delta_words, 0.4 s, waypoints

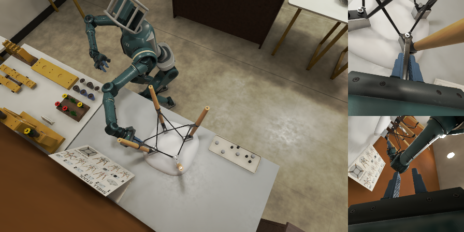R -567 1097 876, 60 -15 -79, 60 -57 56, 28. L -276 1142 317, 67 70 -25, -23 -13 -97, 12. Base. Camera 2003, -5 91 40, 100 6 0

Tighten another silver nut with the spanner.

R right 0 L right 12 up 1 away 26 cw 17 close 12 B500500500
